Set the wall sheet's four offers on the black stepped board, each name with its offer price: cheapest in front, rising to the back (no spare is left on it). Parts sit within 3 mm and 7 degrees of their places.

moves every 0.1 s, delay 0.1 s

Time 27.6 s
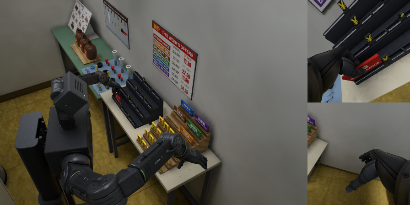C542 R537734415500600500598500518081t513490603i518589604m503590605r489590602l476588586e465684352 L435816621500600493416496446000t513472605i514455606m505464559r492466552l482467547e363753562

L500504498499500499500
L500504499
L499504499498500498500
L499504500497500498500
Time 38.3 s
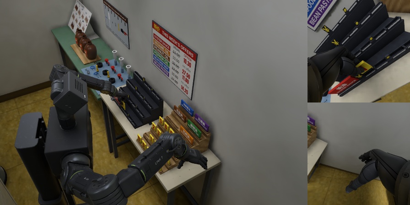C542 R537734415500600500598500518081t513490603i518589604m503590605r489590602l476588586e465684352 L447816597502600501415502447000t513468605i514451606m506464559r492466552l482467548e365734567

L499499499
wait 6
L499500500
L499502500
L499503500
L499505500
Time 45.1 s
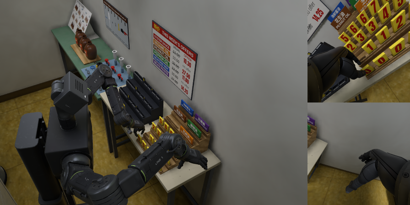C542 R537734414500600500598500518081t513490603i518589604m503590605r489590602l476588586e464684352 L478815527500600500414500449010t513477605i513444605m506464562r492466555l482467550e423739575

L499509501
L499514501
L499517500t500495499i500502500
L499516500t500493499i501504500
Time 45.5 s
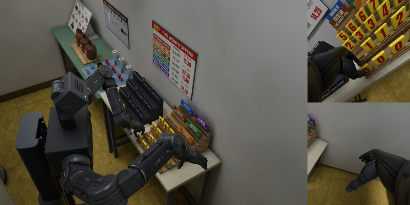C542 R537734414500600500598500518081t513490603i518589604m503590605r489590602l476588586e464684352 L478818527500600500414501449010t513477605i513444605m506464562r492466555l482467550e424740575

L499513499
L499508500t500496500i501504500
L499505499t500497500i500504500
Lt500497500i500504500
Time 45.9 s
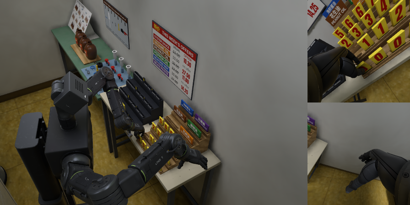C542 R537734414500600500598500518081t513490603i518589604m503590605r489590602l476588586e464684352 L478822527500600500414500449001t513470604i514449605m506464562r492466555l482467550e425742574

Lt500496500i500504500
Lt500501500i500502500
Lt500497499i500503499m500500499r500500499l500500499
Lm500500498r500500498l500500498
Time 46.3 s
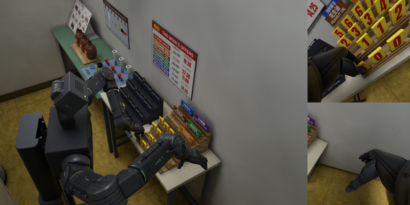C542 R537734414500600500598500518081t513490603i518589604m503590605r489590602l476588586e464684352 L478822527500600500414500449000t513470605i513451606m506464562r492466555l482467550e426743574

Lt500495499i500504499
L499498500m500500498r500500498l500500498
L499493500m500500498r500499498
L500485501i501504499
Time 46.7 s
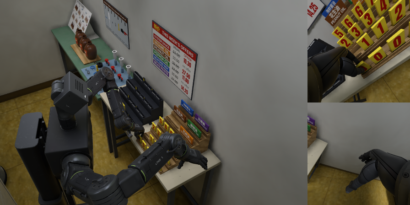C542 R537734414500600500598500518081t513490603i518589604m503590605r489590602l476588586e464684352 L478822527500600500414500449000t513469605i513451606m506464560r492466553l482467548e426743574

L500474503e491485505
L499465508
L497458519500499500500
L493457531
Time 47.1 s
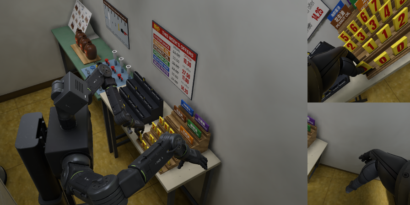C542 R537734414500600500598500518081t513490603i518589604m503590605r489590602l476588586e464684352 L478814529501600500414501449000t513469605i514451606m506463559r492466552l482467547e423739575

L488462545
L483470555
L479480562501499499500
L476487565
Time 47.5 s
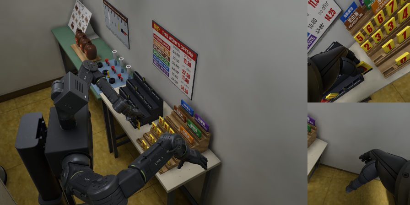C542 R537734414500600500598500518081t513490603i518589604m503590605r489590602l476588586e464684352 L475803543500600500414500448000t513469605i514451606m506463559r492466552l482467547e403734578

L473493566
L471497566e436502480
L468502565
L467507563501499499500
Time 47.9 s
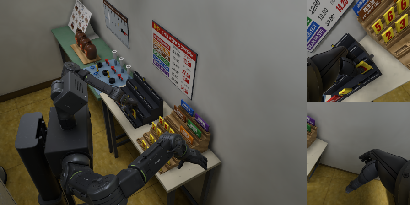C542 R537734414500600500598500518081t513490603i518589604m503590605r489590602l476588586e465684352 L467801564501600500415501448000t513469605i514451606m506463559r492466552l482467547e379734574

L467515558
L470523551
L476528538
L482530525
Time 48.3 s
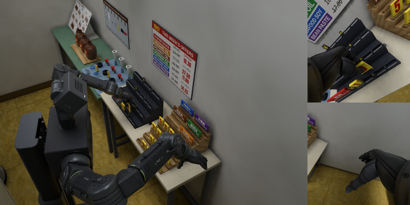C542 R537734414500600500598500518081t513490603i518589604m503590605r489590602l476588586e465684352 L457806582501600501415502447000t513469605i514451606m506463559r492466552l482467547e367733568

L489526514
L494520506
L497514502t501496499
L498509500
